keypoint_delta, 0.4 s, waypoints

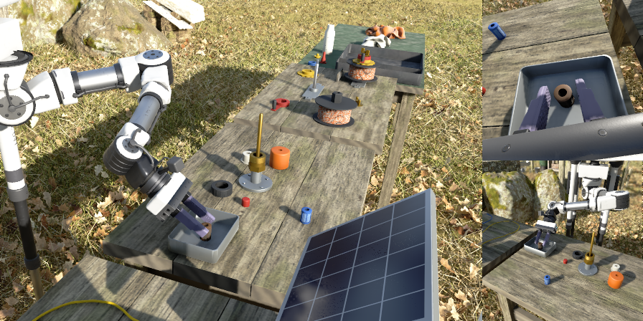R -43 573 820, 78 60 -18, -23 1 -97, 36. Camera 612, 3 45 89, 100 -6 0

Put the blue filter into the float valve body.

R510468503503497518501497492
